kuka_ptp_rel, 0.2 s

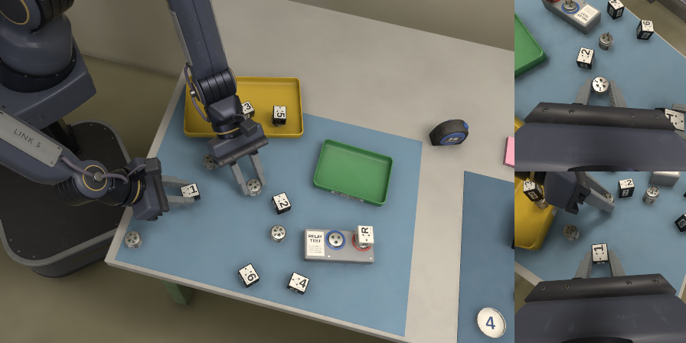R joints -48 76 -13 75 -102 -25 73, 454 311 36, 10 70 -71, 99 -14 0, 29. L joints 39 37 -3 111 133 23 6, 495 447 28, 71 4 -71, 6 -100 0, 32. Torso joints 514. Camera 808 243 865, -36 24 -90, 46 89 6

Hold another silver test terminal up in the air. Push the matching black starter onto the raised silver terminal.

R: PTP_REL {A1 -2.50, A2 -3.27, A3 -3.25, A4 0.00, A5 -4.60, A6 -4.94, A7 5.50}
R: GRIP(0.0)
L: PTP_REL {A1 5.08, A2 -5.48, A3 6.83, A4 1.71, A5 -8.24, A6 -4.87, A7 5.24}
L: GRIP(21.5)
